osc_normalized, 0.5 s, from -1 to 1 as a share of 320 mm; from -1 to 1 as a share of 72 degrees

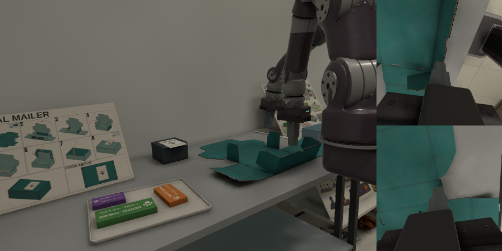R 590 -145 907, 22 1 -98, 4 -100 0, 0. L 346 3 906, 0 0 -100, -100 -5 0, 0. Base. Camera -199 715 1153, 85 -49 -20, -51 -86 -7

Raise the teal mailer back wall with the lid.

[0.002, -0.016, -0.113, 0.000, 0.000, 0.000, 0.15, 0.000, -0.021, -0.141, 0.000, 0.000, 0.000, 0.15, 0.000, 0.000, 0.000]
